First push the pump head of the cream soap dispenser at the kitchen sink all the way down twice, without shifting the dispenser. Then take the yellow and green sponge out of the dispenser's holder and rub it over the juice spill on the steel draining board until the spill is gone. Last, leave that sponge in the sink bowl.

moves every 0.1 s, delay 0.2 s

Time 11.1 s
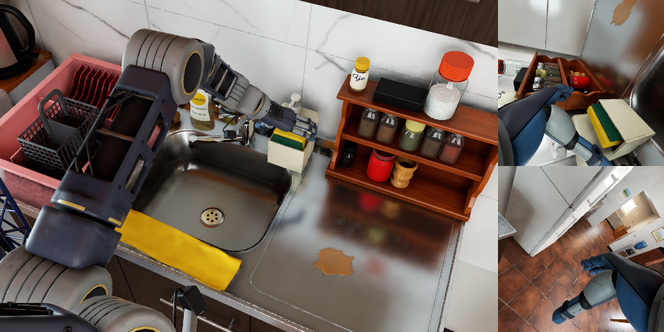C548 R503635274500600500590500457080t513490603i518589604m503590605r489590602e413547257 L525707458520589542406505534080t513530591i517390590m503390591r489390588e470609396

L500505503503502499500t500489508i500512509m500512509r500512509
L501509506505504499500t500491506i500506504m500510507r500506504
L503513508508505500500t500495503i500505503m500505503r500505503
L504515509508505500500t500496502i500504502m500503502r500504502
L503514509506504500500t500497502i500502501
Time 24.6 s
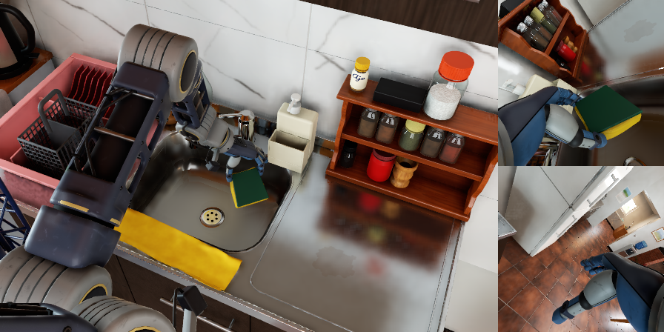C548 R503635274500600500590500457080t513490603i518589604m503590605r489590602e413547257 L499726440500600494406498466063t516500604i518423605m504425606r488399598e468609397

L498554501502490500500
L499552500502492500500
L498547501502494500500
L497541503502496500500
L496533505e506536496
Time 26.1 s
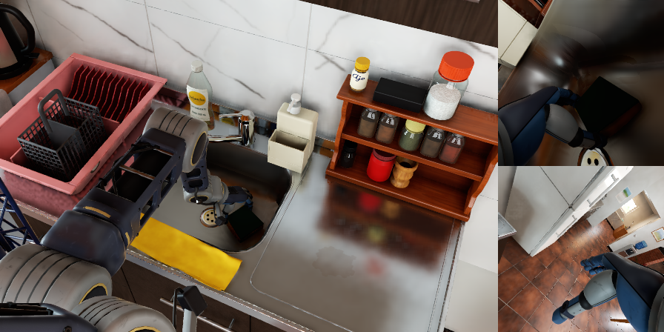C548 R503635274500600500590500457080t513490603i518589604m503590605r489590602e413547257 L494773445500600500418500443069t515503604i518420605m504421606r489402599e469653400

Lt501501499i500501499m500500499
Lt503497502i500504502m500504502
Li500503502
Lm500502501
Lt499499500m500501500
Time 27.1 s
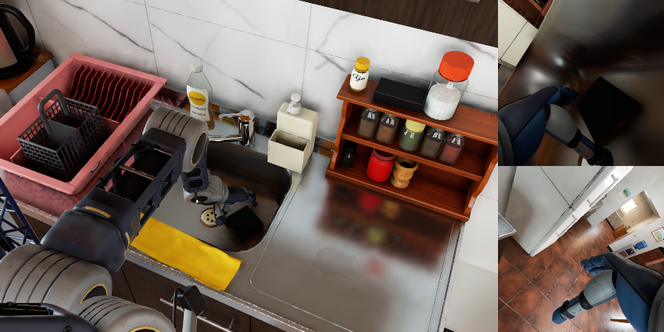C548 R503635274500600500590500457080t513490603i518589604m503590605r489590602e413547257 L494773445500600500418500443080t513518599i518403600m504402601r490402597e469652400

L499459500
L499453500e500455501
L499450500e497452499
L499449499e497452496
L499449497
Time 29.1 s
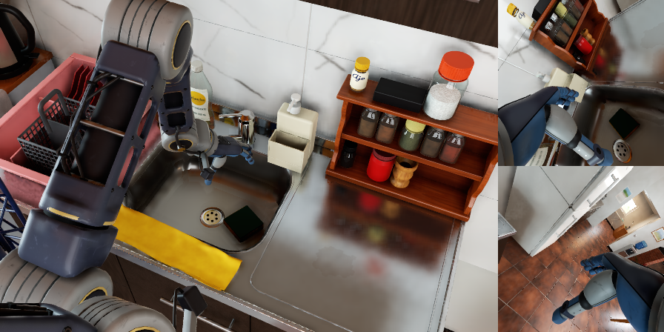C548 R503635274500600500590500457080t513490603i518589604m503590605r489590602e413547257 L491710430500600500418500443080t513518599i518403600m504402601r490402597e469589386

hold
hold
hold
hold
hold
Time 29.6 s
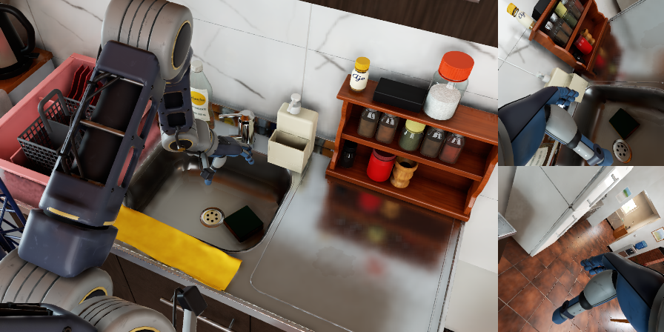C548 R503635274500600500590500457080t513490603i518589604m503590605r489590602e413547257 L491710430500600500418500443080t513518599i518403600m504402601r490402597e469589386

hold
hold
hold
hold
hold
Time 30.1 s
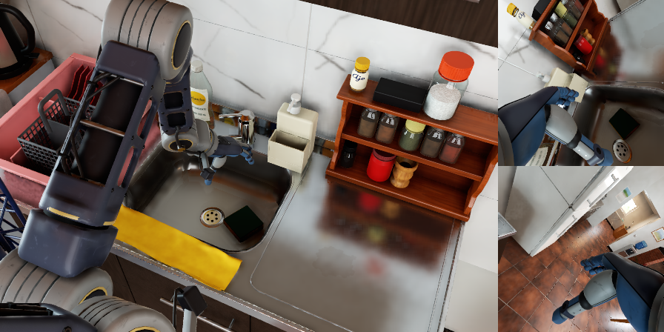C548 R503635274500600500590500457080t513490603i518589604m503590605r489590602e413547257 L491710430500600500418500443080t513518599i518403600m504402601r490402597e469589386

done
